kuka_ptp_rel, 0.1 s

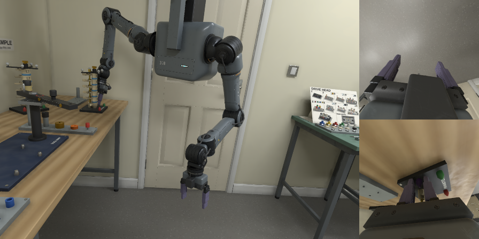R joints 5 120 -97 115 23 14 68, 116 -585 853, 36 14 -92, -37 93 0, 25. L joints -26 7 0 106 -1 -80 1, 272 301 641, 0 11 -99, -5 -99 -11, 94. Torso joints 414. Base. Camera 961 622 1213, -81 -51 -29, -56 82 11

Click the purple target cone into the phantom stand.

; hold
